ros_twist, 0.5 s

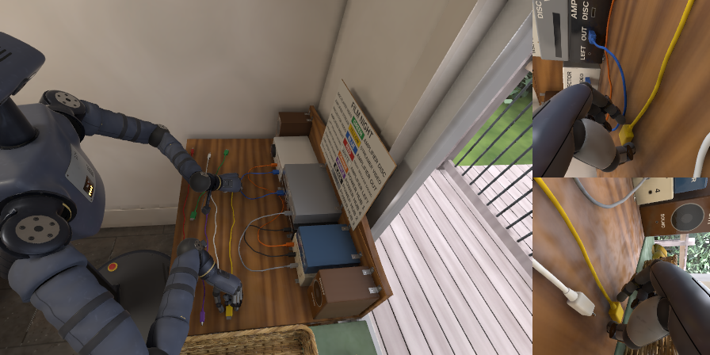R 413 -357 13, -16 -61 -78, 96 -29 3, 17, tips 13 24 124, 15 69 125, 6 44 74, -10 40 66, -21 39 59. L 557 97 13, 22 59 -77, -95 32 -2, 15, tips 13 -25 124, 15 -69 126, 6 -43 74, -9 -40 66, -21 -39 59. Base. Camera 362 -593 870, 30 60 -74, 93 -36 9

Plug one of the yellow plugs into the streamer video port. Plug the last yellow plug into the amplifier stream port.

right_twist: {linear: {x: 0.000, y: -0.005, z: 0.000}, angular: {x: 0.00, y: 0.00, z: 0.00}}
right_gripper: {position: 0.000}
right_thumb: {thumb_x: -0.001, thumb_y: 0.016, thumb_z: 0.000}
right_index: {index_x: 0.000, index_y: -0.017, index_z: 0.000}
right_middle: {middle_x: 0.000, middle_y: 0.000, middle_z: 0.000}
right_ring: {ring_x: 0.000, ring_y: 0.000, ring_z: 0.000}
right_little: {little_x: 0.000, little_y: 0.000, little_z: 0.000}
left_twist: {linear: {x: 0.003, y: 0.001, z: 0.001}, angular: {x: 0.00, y: 0.00, z: 0.00}}
left_gripper: {position: 0.000}
left_thumb: {thumb_x: -0.001, thumb_y: -0.019, thumb_z: 0.002}
left_index: {index_x: 0.002, index_y: 0.021, index_z: 0.000}
left_middle: {middle_x: 0.000, middle_y: 0.000, middle_z: 0.000}
left_ring: {ring_x: 0.000, ring_y: 0.000, ring_z: 0.000}
left_little: {little_x: 0.000, little_y: 0.000, little_z: 0.000}
cmd_vel: {linear: {x: 0.000, y: 0.000}, angular: {z: 0.000}}
